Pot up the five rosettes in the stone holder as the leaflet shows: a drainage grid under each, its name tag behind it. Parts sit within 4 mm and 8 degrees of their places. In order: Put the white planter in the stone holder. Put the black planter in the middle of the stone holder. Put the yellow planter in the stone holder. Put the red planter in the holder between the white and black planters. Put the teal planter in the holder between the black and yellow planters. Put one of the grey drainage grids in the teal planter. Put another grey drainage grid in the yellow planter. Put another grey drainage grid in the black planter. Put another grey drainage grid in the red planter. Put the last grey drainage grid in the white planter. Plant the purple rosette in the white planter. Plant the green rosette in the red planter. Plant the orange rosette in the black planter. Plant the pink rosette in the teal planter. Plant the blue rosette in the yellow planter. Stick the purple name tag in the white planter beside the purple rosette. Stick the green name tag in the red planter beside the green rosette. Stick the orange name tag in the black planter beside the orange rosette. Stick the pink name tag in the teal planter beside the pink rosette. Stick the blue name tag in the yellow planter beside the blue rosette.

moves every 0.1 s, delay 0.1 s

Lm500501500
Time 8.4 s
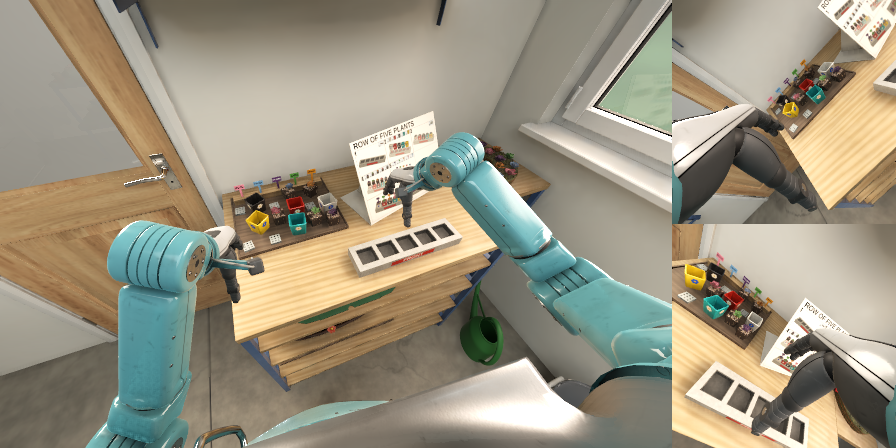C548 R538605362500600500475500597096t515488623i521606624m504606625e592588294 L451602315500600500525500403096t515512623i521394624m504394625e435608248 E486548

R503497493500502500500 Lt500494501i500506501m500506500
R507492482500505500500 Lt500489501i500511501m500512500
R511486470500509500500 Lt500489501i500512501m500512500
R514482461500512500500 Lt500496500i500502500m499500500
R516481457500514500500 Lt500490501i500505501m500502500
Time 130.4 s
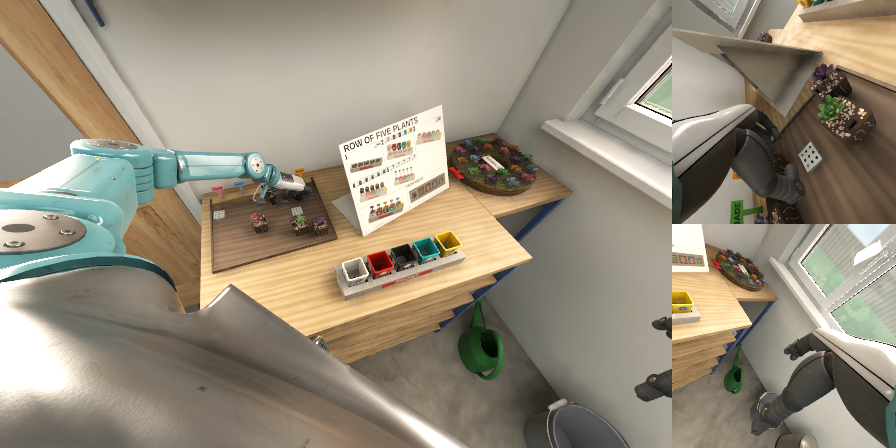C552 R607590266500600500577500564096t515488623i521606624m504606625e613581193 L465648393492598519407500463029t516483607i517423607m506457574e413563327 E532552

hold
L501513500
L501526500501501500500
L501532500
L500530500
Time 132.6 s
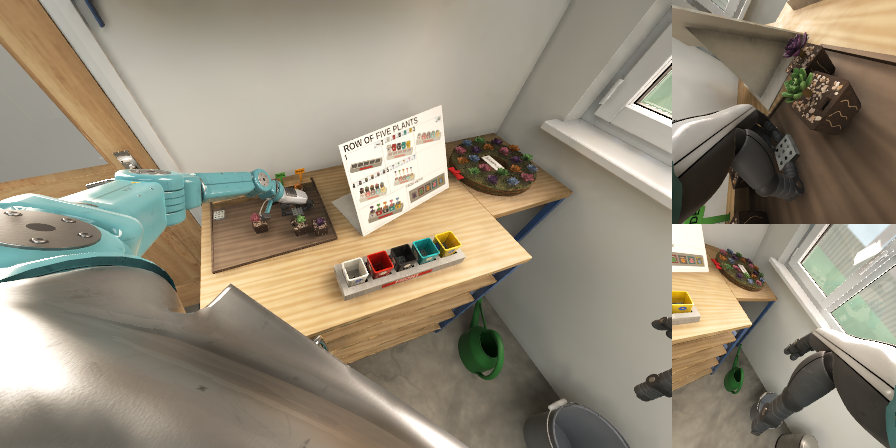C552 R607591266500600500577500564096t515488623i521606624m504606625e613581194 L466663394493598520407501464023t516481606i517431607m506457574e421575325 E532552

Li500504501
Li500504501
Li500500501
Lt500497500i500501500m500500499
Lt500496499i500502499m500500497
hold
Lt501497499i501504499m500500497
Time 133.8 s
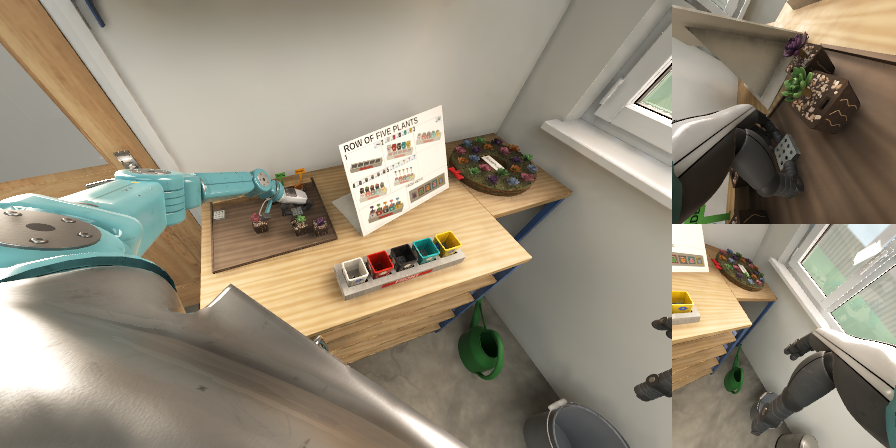C552 R607591266500600500577500564096t515488623i521606624m504606625e613581194 L465663394493598520407500464019t517478607i517432607m506456567e421574325 E532552

L500488499
L500482500t500500499m500499499
L502472499i501503499m500499500e485475505
L505461496m500500501
L515461486m500500502
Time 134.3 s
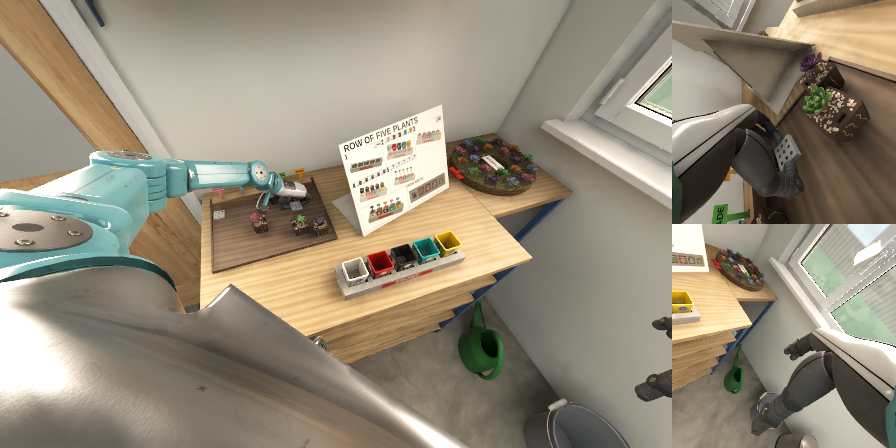C552 R607590266500600500577500564096t515488623i521606624m504606625e613581193 L466650393492598520407500464020t517479606i518433608m506456566e413563327 E532552

L526468475i500503499
L535481467499501500500m500500501
L540493464i500504499
L542499463499501499500t500498499m500500499
L542500463500501499500i501504498
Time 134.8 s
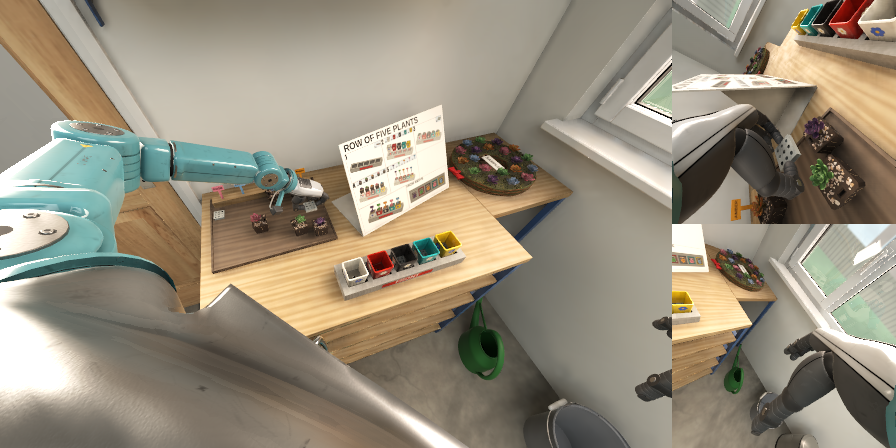C552 R607590266500600500577500564096t515488623i521606624m504606625e613581194 L484641376493598520406500466020t517479606i517433608m506456567e411558328 E532552

L542500463m500500498
L542500463500501500500t499499500i500503499
L541500464t499500500m500500501
L541500464500501499500
L541500463500501499500
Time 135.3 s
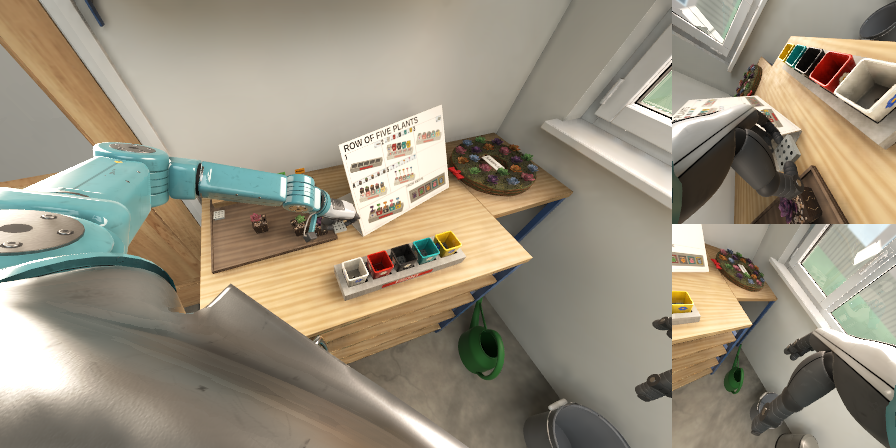C552 R607590266500600500577500564096t515488623i521606624m504606625e613581194 L507641356494598520406501467020t516479607i517433608m506456567e420568328 E532552

L541500463500501500500m500500501e530518502
L541500463500501500500e533518502
L540501464e534519499
L531504471500501500500
L521504481
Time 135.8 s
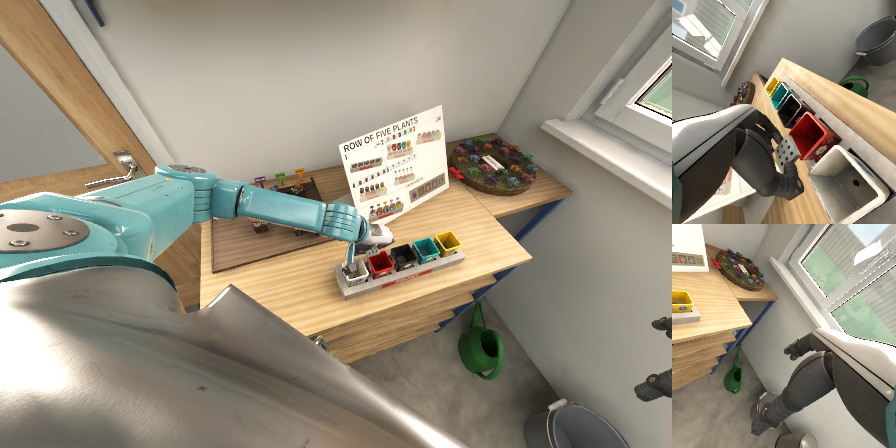C552 R607591266500600500577500564096t515488623i521606624m504606625e613581193 L527642338494598520405501469020t516479607i517433608m506456567e436578328 E532552

L511504490
L505503496
hold
hold
hold
L501503499501499500500
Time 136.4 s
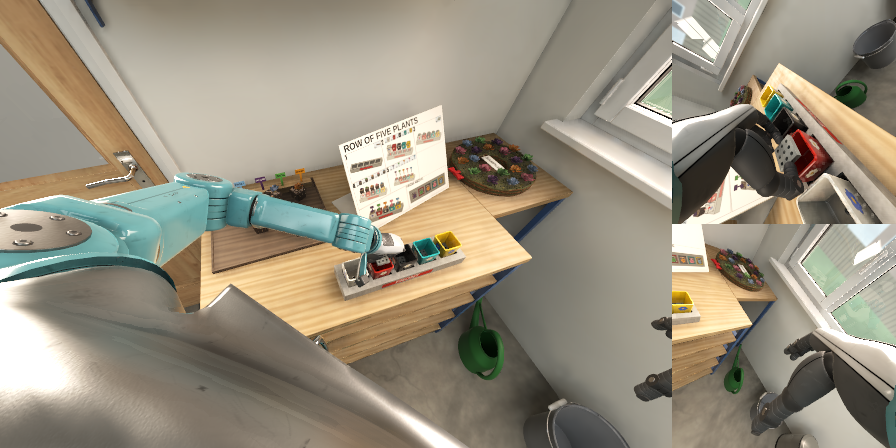C552 R607591266500600500577500564096t515488623i521606624m504606625e613581193 L530643335494598520405501469020t516479607i517433608m506456567e439580328 E532552

L502506498
L502507499501499500500
L501506500
L500504500
hold
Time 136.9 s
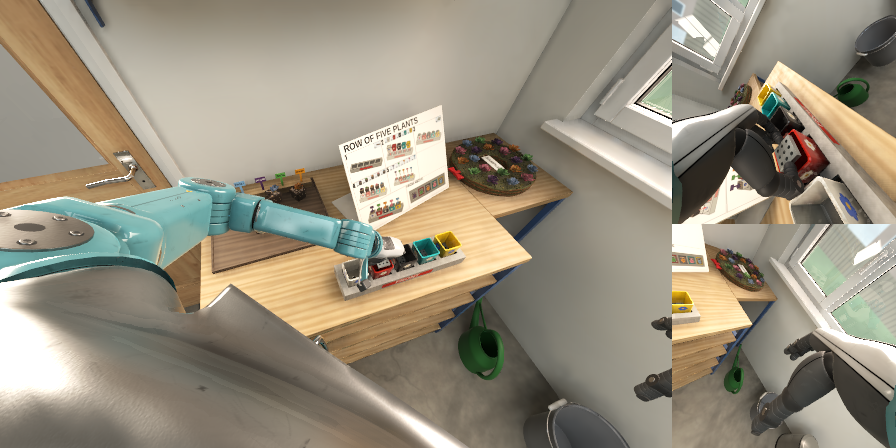C552 R607591266500600500577500564096t515488623i521606624m504606625e613581193 L531646335494597522405501467020t516479607i517433608m506456567e440582326 E532552

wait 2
Li500501500
Lt499500500i500501500
Lt500501500i500499500
Lt500502500i500498500
Lt499503500i500497500
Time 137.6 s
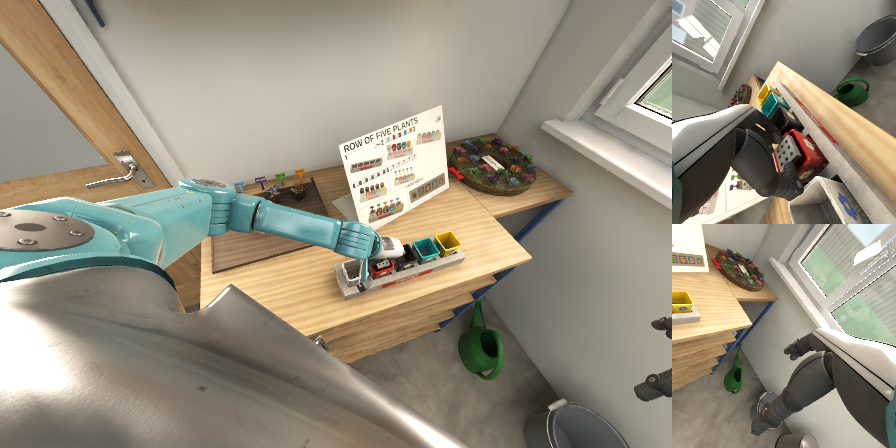C552 R607591266500600500577500564096t515488623i521606624m504606625e613581193 L531646335494597522405501468022t516480607i517432608m506456567e440582326 E532552

Lt499503500i499497500
Lt500504501i499491499m500500503
Lt501502500i499490499m500501505
Lt501500499
Lt500499499i500499500m500500503
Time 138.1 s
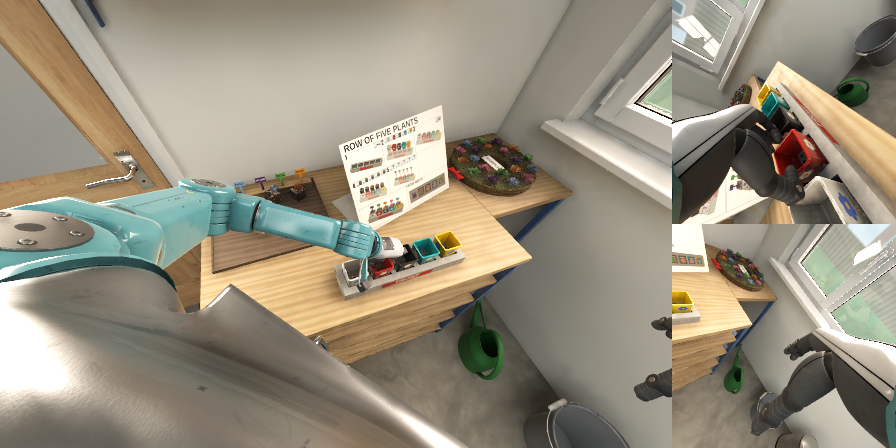C552 R607591266500600500577500564096t515488623i521606624m504606625e613581193 L531646335494597522405501468031t516484607i516422607m506457571e440582326 E532552

L500492500500499500500m500500502
L500478500
L495469503499494499500i500501500m500500501
L486467506498488499500
L475474511497483499500e483488504
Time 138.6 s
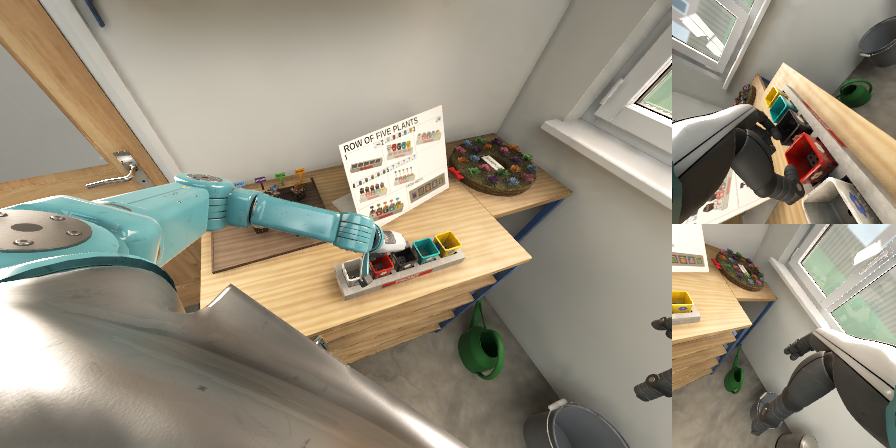C552 R607591266500600500577500564096t515488623i521606624m504606625e613581193 L529637335494598520408502461029t516483607i516423607m506457574e437579328 E532552

L469485513497482499500
L466494515497481499500
L466498515497481499500
L467499514498482498500
L468500513498482498500
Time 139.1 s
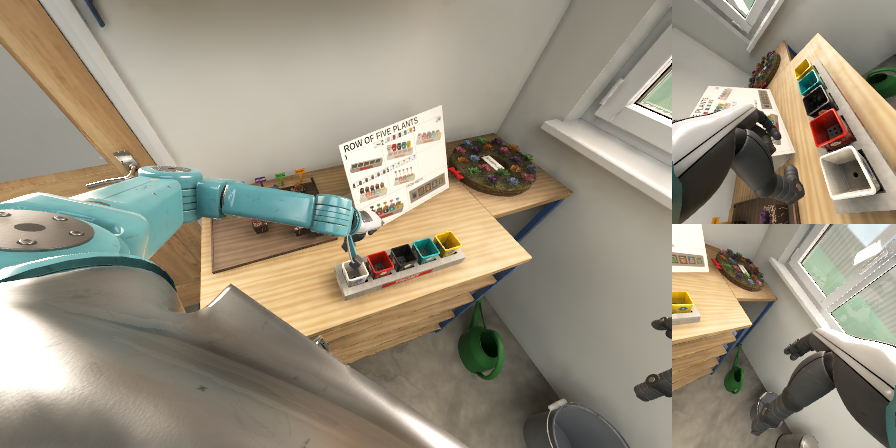C552 R607591266500600500577500564096t515488623i521606624m504606625e613581193 L512630342491599512426501433029t516483607i516423607m506457574e424575327 E532552

L468500513498482498500
L469500513498482498500
L470501513498482498500e483491496
L471500513499482498500e485490497
L471500512499481498500
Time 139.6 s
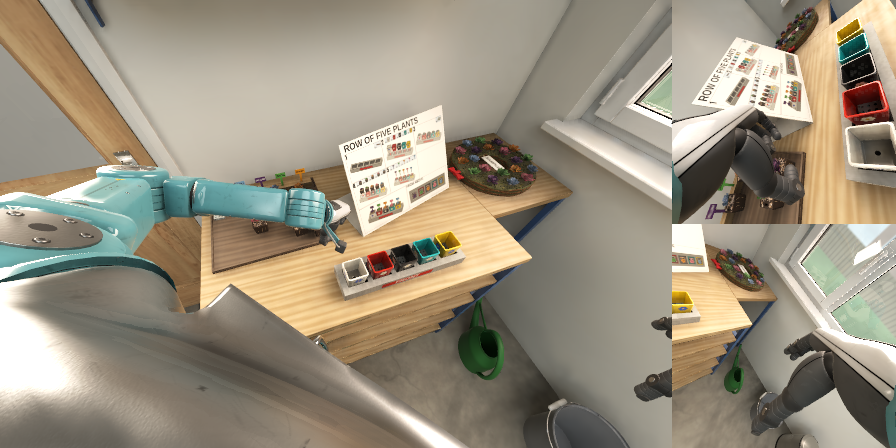C552 R607590266500600500577500564096t515488623i521606624m504606625e613581193 L496631349492600505452501412029t516483607i516423607m506457574e414570324 E532552

L471500512499481497500
L472500512499482497500
L472500511499482497500
L472500511499482497500
L472500511500482497500
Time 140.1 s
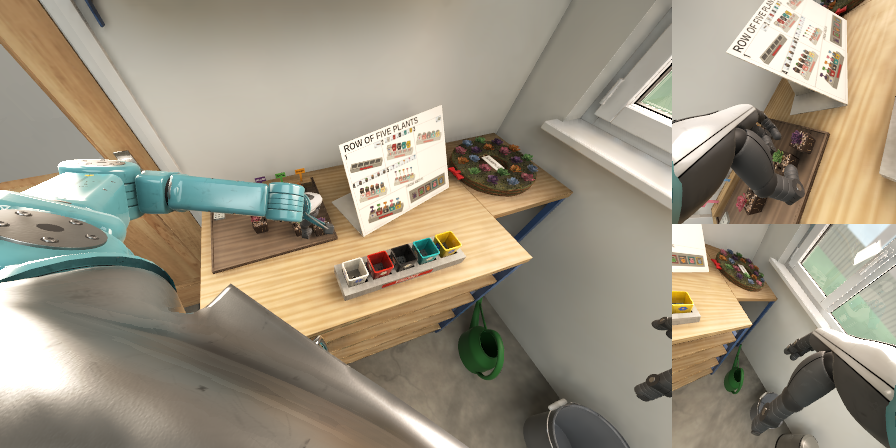C552 R607590266500600500577500564096t515488623i521606624m504606625e613581193 L481630355497600501485501401029t516483607i516423607m506457574e406566321 E532552

L473501511500482497500
L473500511500482497500
L472500511500481498500
L473500511500481497500
L473500510501482497500
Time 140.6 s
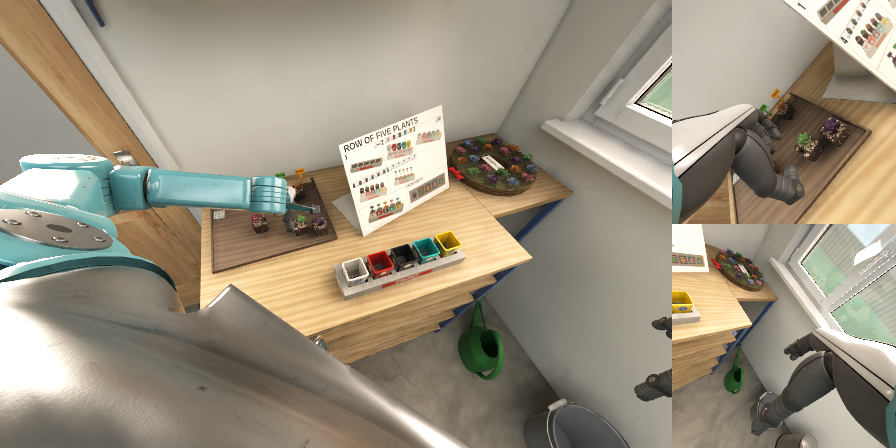C552 R607590266500600500577500564096t515488623i521606624m504606625e613581193 L466630361502600501519501402029t516483607i516423607m506457574e401562318 E532552

L473500510501482497500
L473500510501482497500
L473500511501482498500
L473500511501482498500
L473500510502482498500
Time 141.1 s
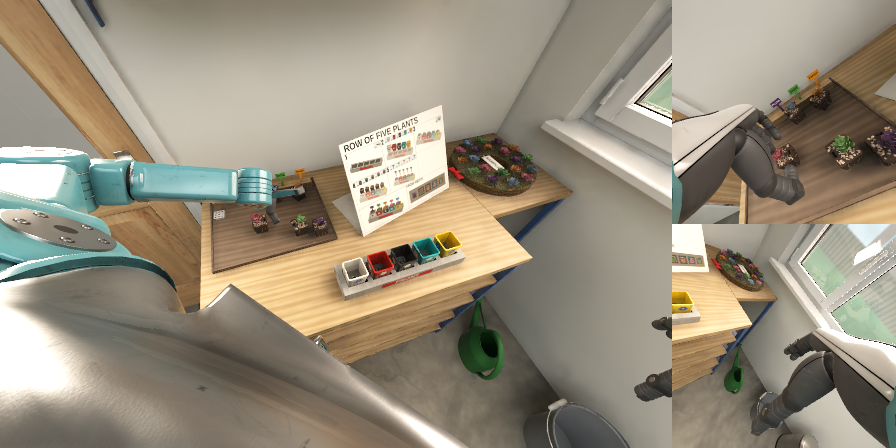C552 R607590266500600500577500564096t515488623i521606624m504606625e613581193 L452630367507600504550500414029t516483607i516423607m506457574e397558316 E532552

L473500510502482498500
L473500510502482498500
L473500511502481498500
L472500511503481498500
L472500510503482498500
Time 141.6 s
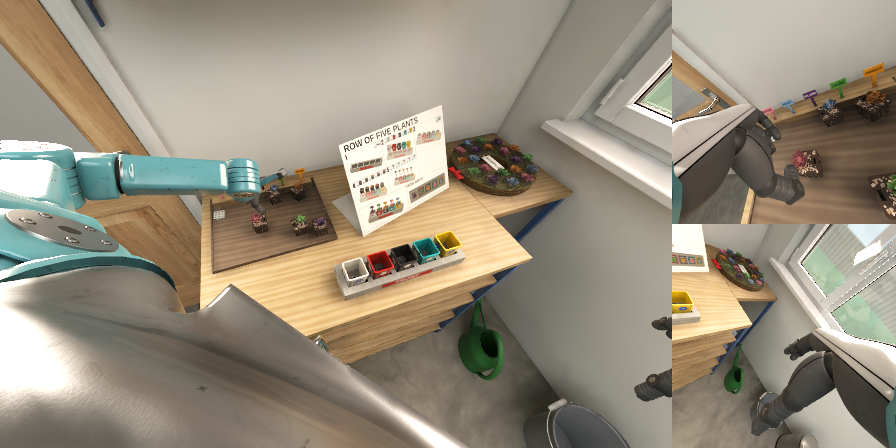C552 R607590266500600500577500564096t515488623i521606624m504606625e613581193 L437630373509599511577500436029t516483607i516423607m506457574e395555315 E532552

L472500511503482498500
L471500511503482498500
L471500511503482499500
L471500511503482499500e501497502
L471501511503482499500
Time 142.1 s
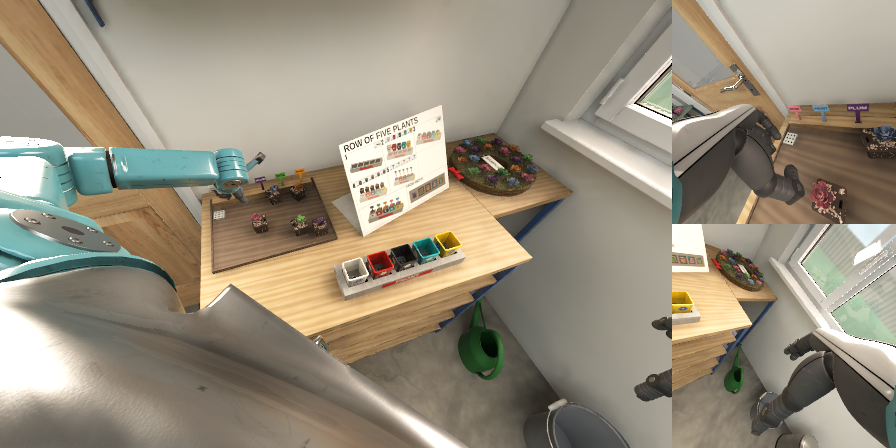C552 R607590266500600500577500564096t515488623i521606624m504606625e613581193 L422630379507598519594500465029t516483607i516423607m506457574e394553315 E532552

L469500512503482500500
L468501512503482500500
L469504513503482500500
L469509513503482500500
L473518511503481500500
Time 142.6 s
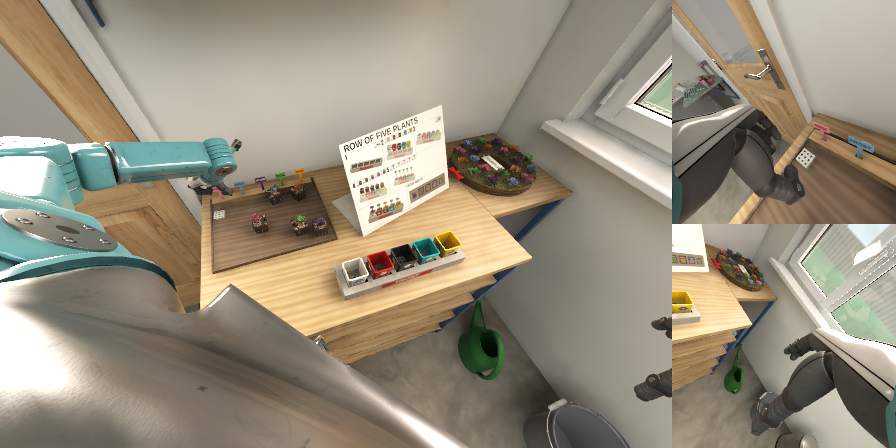C552 R607591266500600500577500564096t515488623i521606624m504606625e613581193 L405632386501597526600500498029t516483607i516423607m506457574e397556316 E532552

L481529508504481501500
L490533504503485501500
L497530501502490501500
L500521500502494501500
L501512500
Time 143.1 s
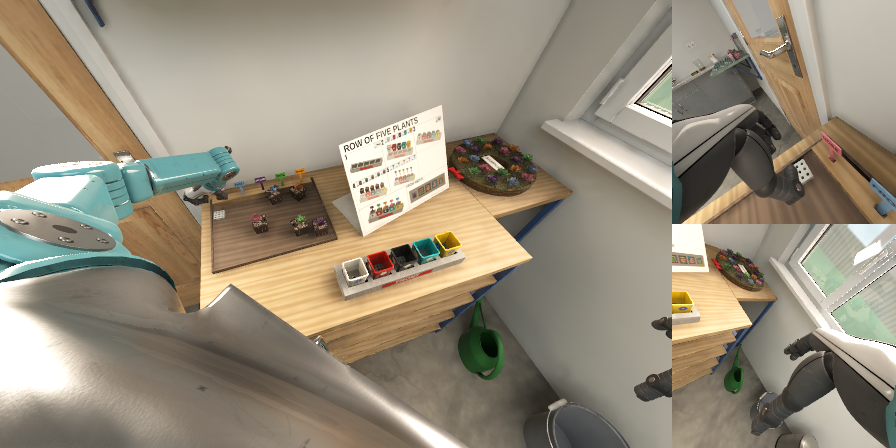C552 R607591266500600500577500564096t515488623i521606624m504606625e613581193 L397646388493595529597500525029t516483607i516423607m506457574e406569319 E532552

L500505500500499500500
hold
L500500500500500500500
hold
hold
hold
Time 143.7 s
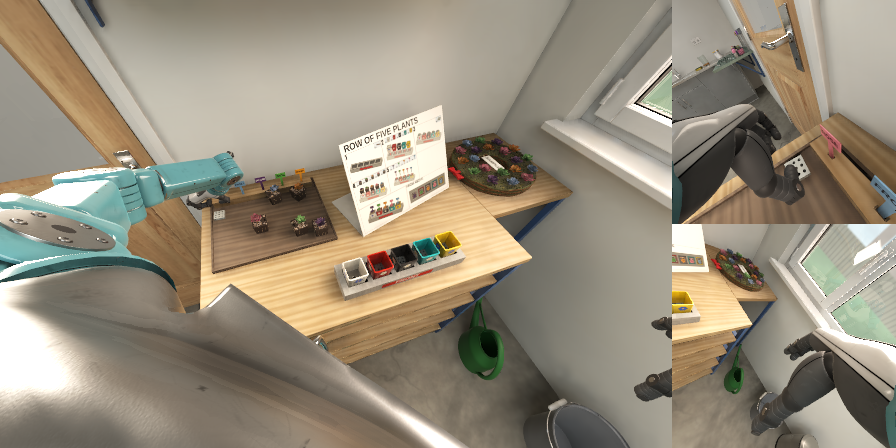C552 R607591266500600500577500564096t515488623i521606624m504606625e613581193 L397648389492595530596500526029t516483607i516423607m506457574e407570319 E532552

L503511501
L506523502
L506528502
L503525502
L501518501
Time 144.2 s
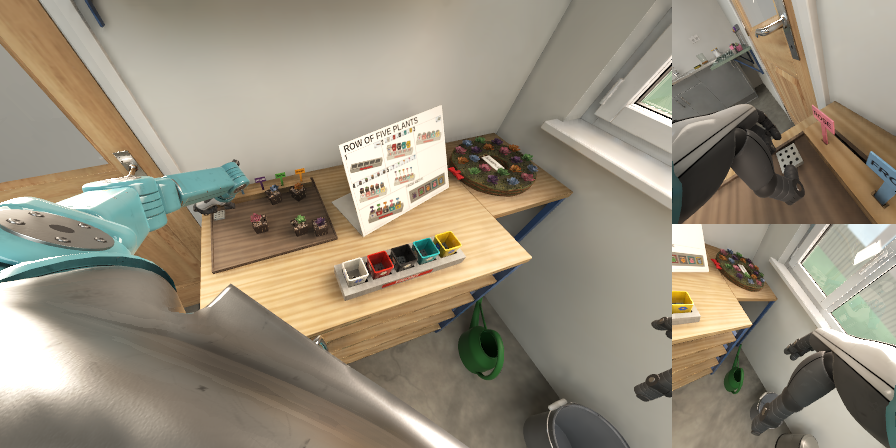C552 R607591266500600500577500564096t515488623i521606624m504606625e613581193 L399658389492595529596500526029t516483607i516423607m506457574e415577321 E532552

L500512500
hold
hold
Li500500501
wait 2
L503501501501500500500
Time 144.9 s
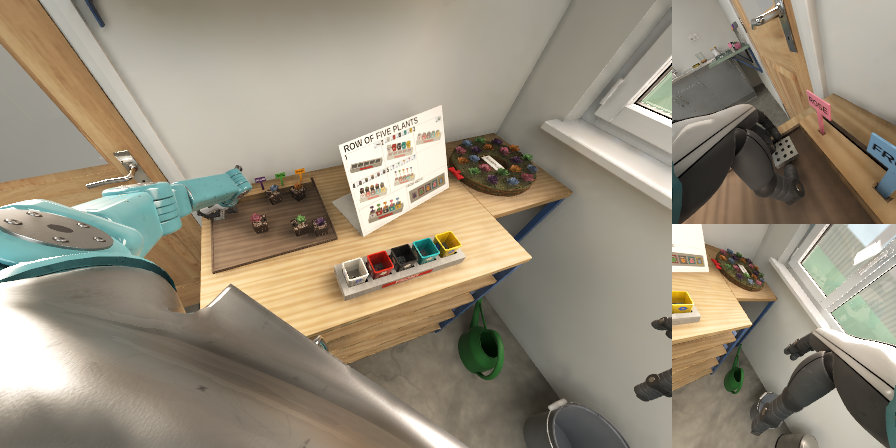C552 R607591266500600500577500564096t515488623i521606624m504606625e613581193 L399661389492595529596500526029t516483607i516423608m506457574e417578321 E532552

L506501502
L509501502500500500500
L509501502
L508500503
L507500503
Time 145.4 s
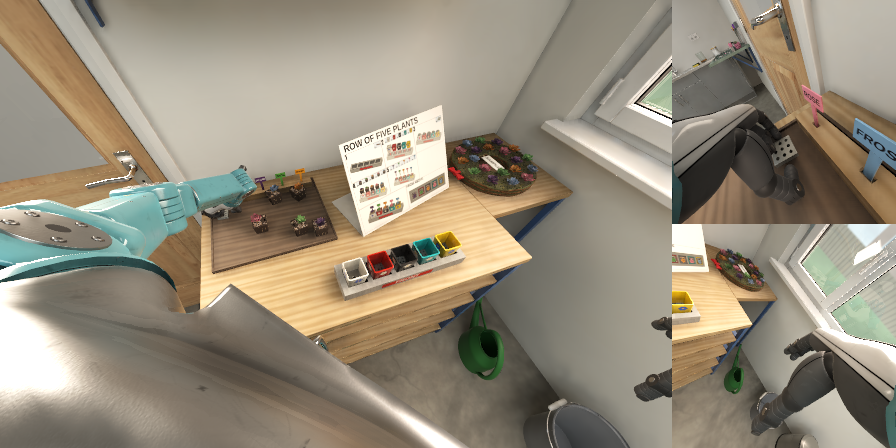C552 R607591266500600500577500564096t515488623i521606624m504606625e613581193 L403662390492595530596500526029t516483607i516423608m506457574e420579322 E532552

L508500502
L508500502
L507500502
L506500502
L503500501
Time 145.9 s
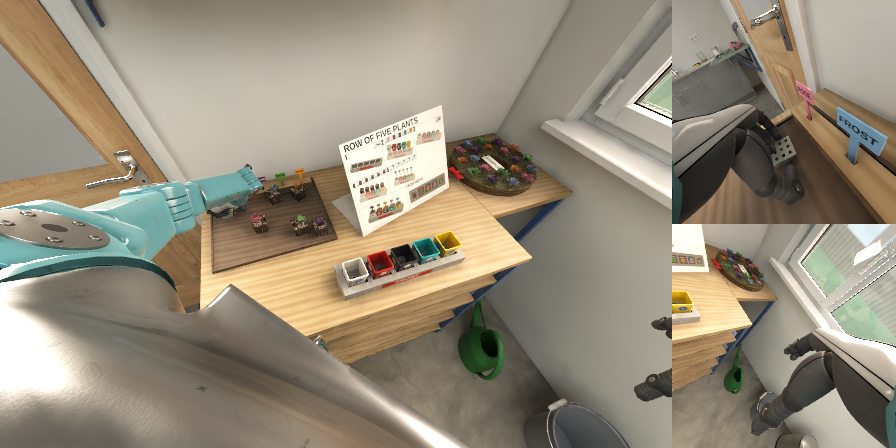C552 R607591266500600500577500564096t515488623i521606624m504606625e613581193 L407662392492595530596500526029t516483607i516423608m506457574e423580323 E532552

L499500499
L496500498
L495500499
hold
hold
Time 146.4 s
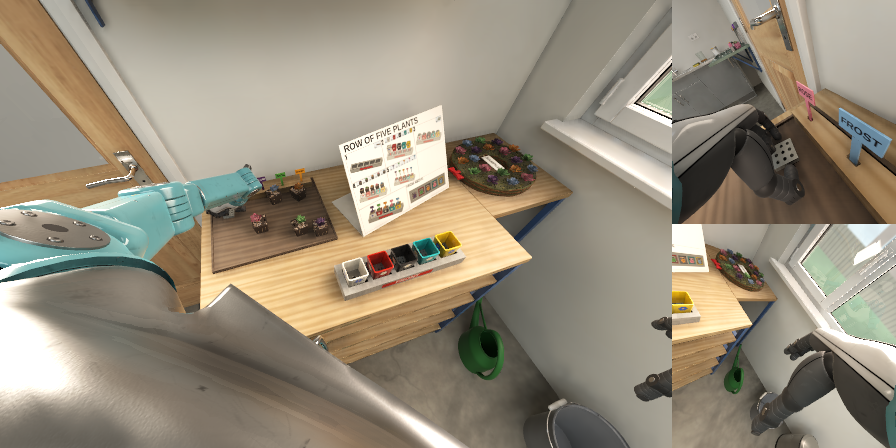C552 R607591266500600500577500564096t515488623i521606624m504606625e613581193 L406662391492595530596500526029t516483607i516423608m506457574e422580322 E532552

hold
L499501499500502500500
L499503499500504500500
L499504499500504500500
L499504499500504500500e496498500
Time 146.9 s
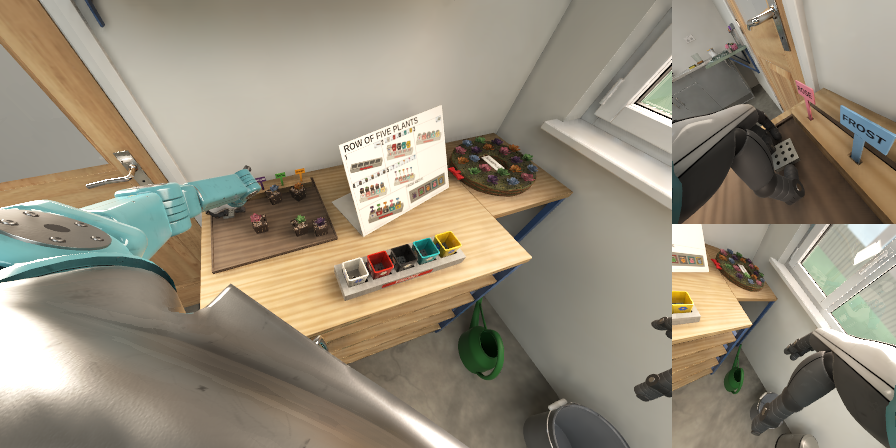C552 R607591266500600500577500564096t515488623i521606624m504606625e613581193 L406663391493595530597500522029t516483607i516423608m506457574e421580321 E532552

L499503499
hold
hold
hold
Lt500495500i500505500
hold
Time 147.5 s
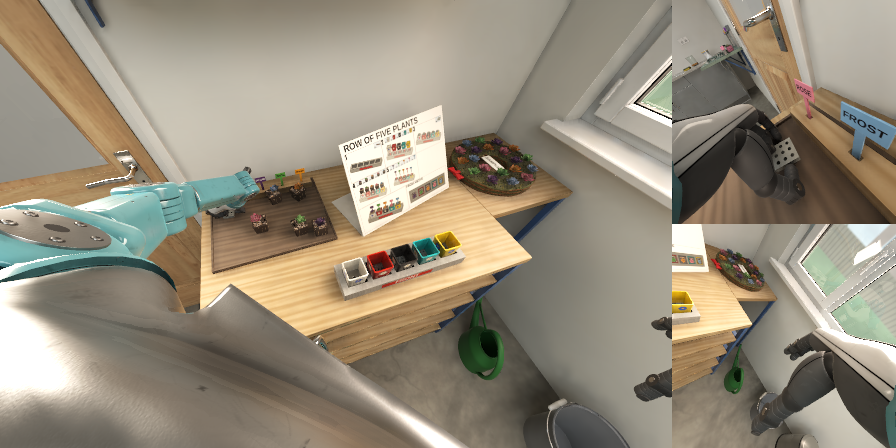C552 R607591266500600500577500564096t515488623i521606624m504606625e613581194 L405663391494595531598500520028t516483607i516424608m506457574e419579322 E532552

L500503499i501505500
Lt501497500i501505500
Li500505500
Lt500498500i500505500
Lt499502500i500501500
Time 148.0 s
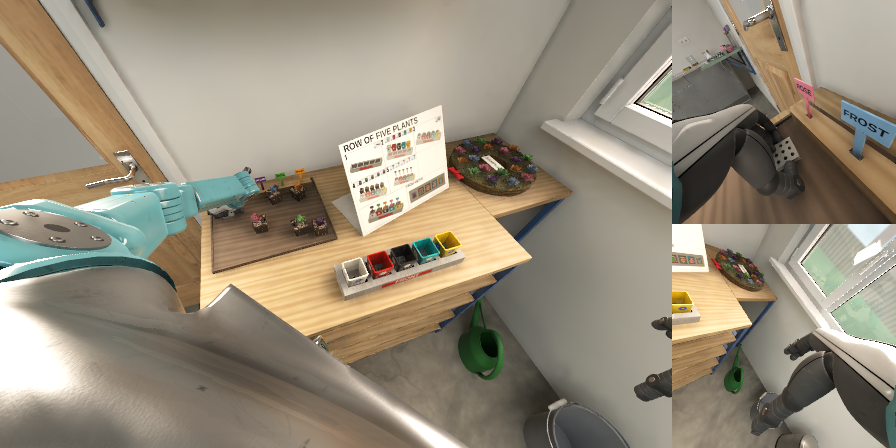C552 R607591266500600500577500564096t515488623i521606624m504606625e613581194 L405663391494595531598500520020t517479606i517432608m506457574e419579322 E532552

Lt499499499i500502499m500500499
Lt499498500m500500497
Lt499496499i500503499
Lt500497500m500500497
Li501504499m500500497
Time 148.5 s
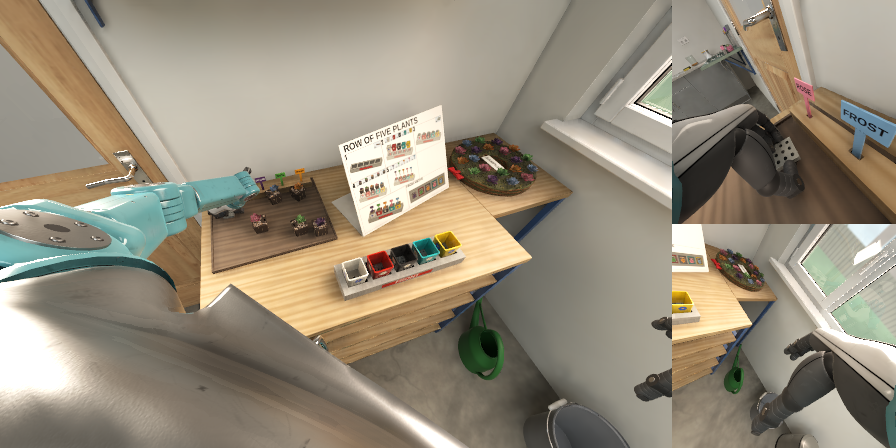C552 R607591266500600500577500564096t515488623i521606624m504606625e613581194 L405663391494595531598500520019t517478606i517432607m506457571e419579322 E532552

Lm500500497
L499500500t499498499m500500497
L499496500
L500491500i500504499m500500497
L500486500t499500499i500503499m500499498
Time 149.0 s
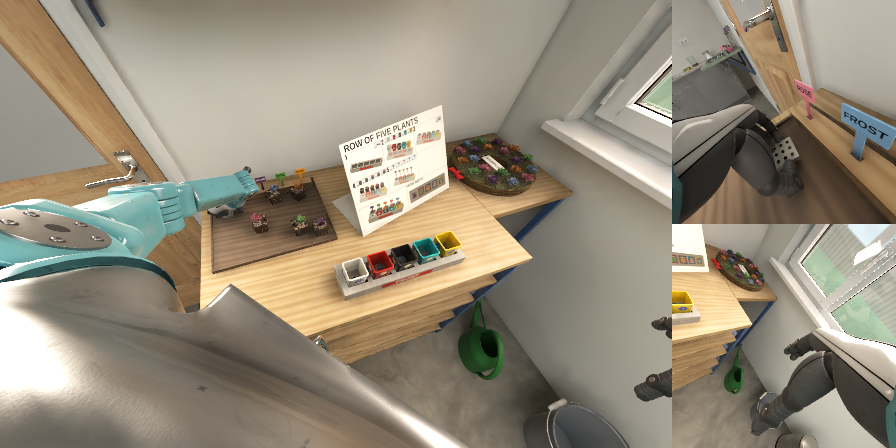C552 R607590266500600500577500564096t515488623i521606624m504606625e613581193 L405661391494595530598500520019t517477606i517431608m506456567e418578321 E532552

L501480500500502500500m500499500
L501469499500505500500m500500502
L507462495500508500500t500499500
L519463488500511500500
L532472481499514500500
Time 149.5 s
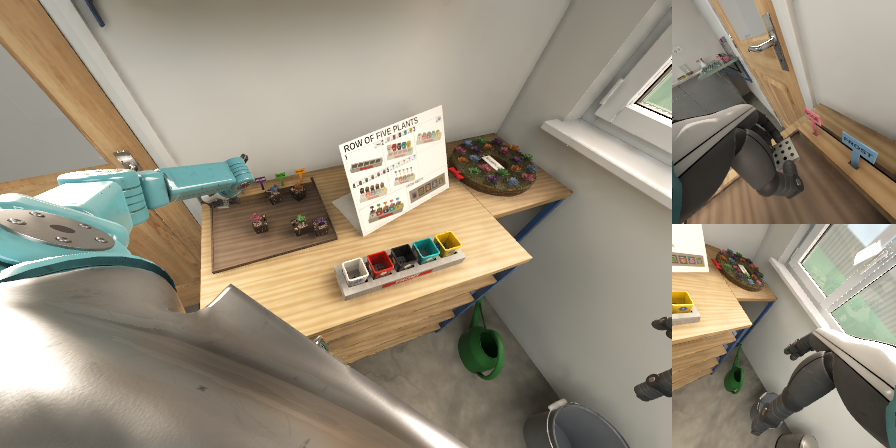C552 R607590266500600500577500564096t515488623i521606624m504606625e613581193 L409645388497595532600500509019t517478606i517432608m506456567e405568319 E532552

L541485476499516500500t500498499i500504499
L545495474500517499500m500500499
L545500474500517499500e498498499
L545501474499517500500t500498499m500499498
L544500474499518500500i501505498
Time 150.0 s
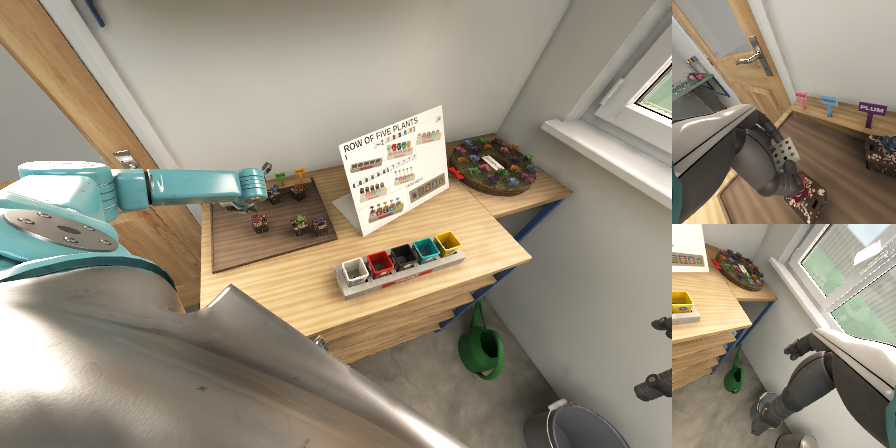C552 R607591266500600500577500564096t515488623i521606624m504606625e613581193 L433641375506595531598500478019t517477606i517431608m506456566e401565317 E532552

L544501474499518499500
L543501476500518499500
L542501476500518500500i501504499m500500499
L542500476500518500500t500500499i500503499m500501500
L542500476500518500500m500501501e511511503
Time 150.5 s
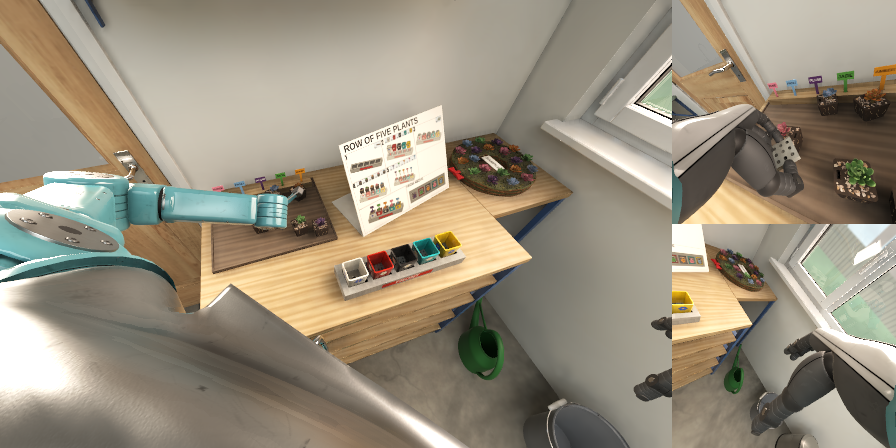C552 R607591266500600500577500564096t515488623i521606624m504606625e613581193 L456641361516595527585500447019t517477606i517431608m506455565e405571317 E532552

L542501475500518500500m500501502
L543500476500518499500t500499500m500500502
L544500475499518499500
L544500475499518500500
L545500475500517500500e523516503
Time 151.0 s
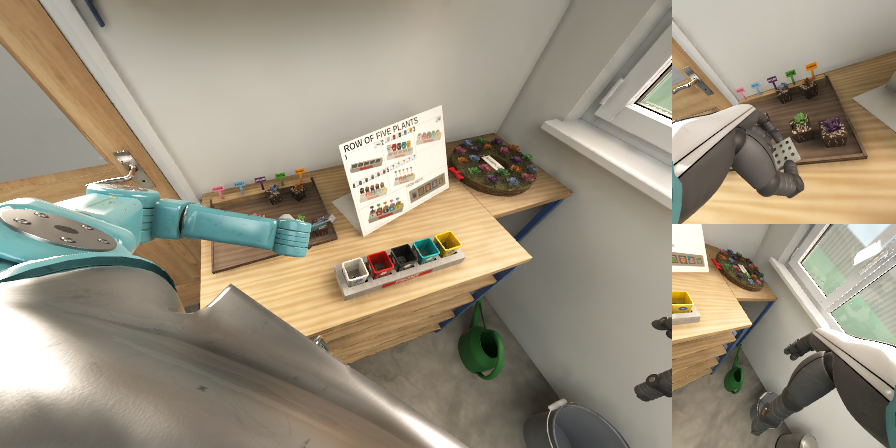C552 R607590266500600500577500564096t515488623i521606624m504606625e613581193 L479641348524595519563500422019t517478607i517432608m506456567e413579318 E532552

L546500474500517500500e526515504
L546500474500516499500e528516503
L545500474500515499500e529516501
L544501475500514500500e531516499
L539502478500512500500e530513498
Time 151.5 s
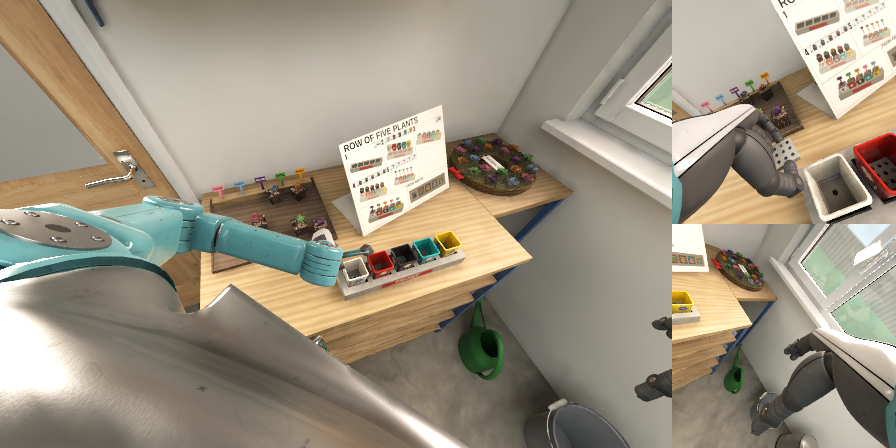C552 R607590266500600500577500564096t515488623i521606624m504606625e613581193 L504641334529595512538500408019t517478607i517432608m506456567e429588319 E532552

L529504483500507500500
L518504490500503499500
L508503495
L503502498
hold
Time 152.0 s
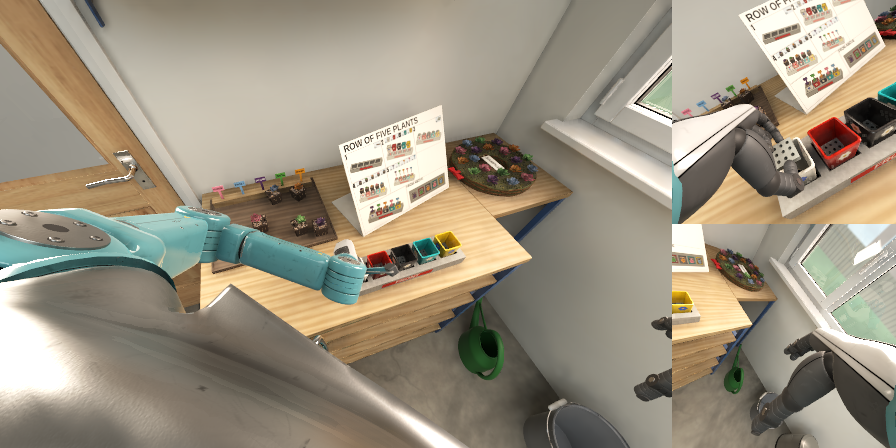C552 R607591266500600500577500564096t515488623i521606624m504606625e613581193 L513643328530595510532500405019t517478607i517432608m506456567e437591317 E532552

hold
hold
L500504501500501501500
L501508501
L502508500499500501500
L501506500
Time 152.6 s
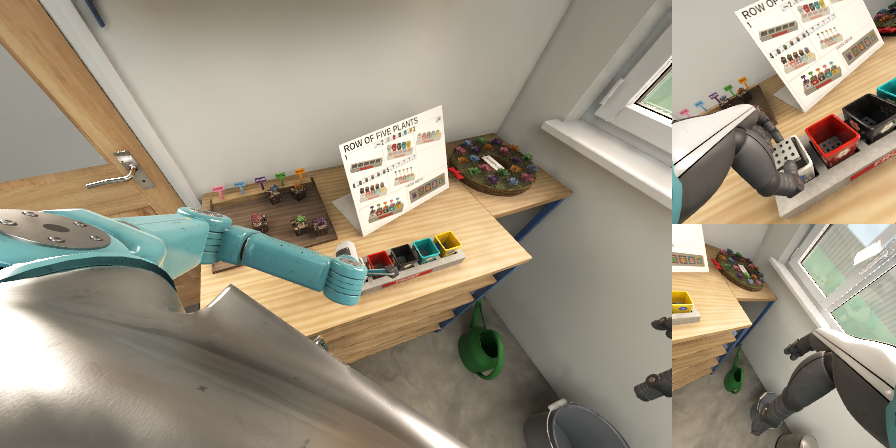C552 R607591266500600500577500564096t515488623i521606624m504606625e613581193 L514645328529595509531500405019t517478607i517432608m506456567e437592317 E532552

L500504500
hold
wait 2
Li500502500
Lt501500500i500501500
Lt500501500i500499500
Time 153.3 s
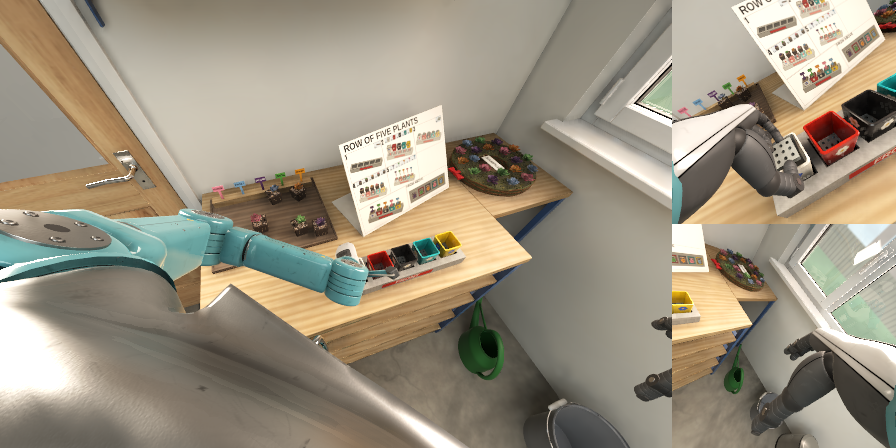C552 R607591266500600500577500564096t515488623i521606624m504606625e613581193 L514646328529595509531499405019t517478607i517431608m506456567e437592317 E532552

Lt500502500i500498500
Lt499503500i500497499
Lt499503500i500497499
Li499496500m500500502
Lm500500503
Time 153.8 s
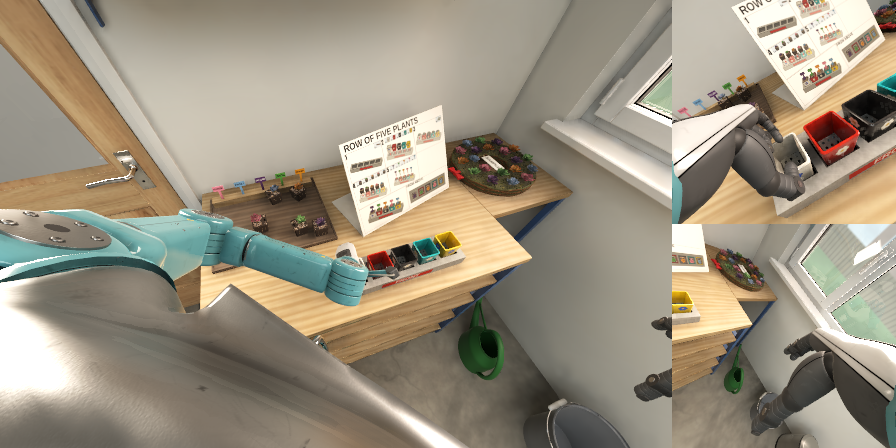C552 R607591266500600500577500564096t515488623i521606624m504606625e613581193 L514646328529595509531499405025t517481607i517428607m506456567e437592317 E532552

L500494500
L500484500i500499500
L497474500t500499500m500500502e499492508
L493468498m500500503e496490510
L489471497e493491507
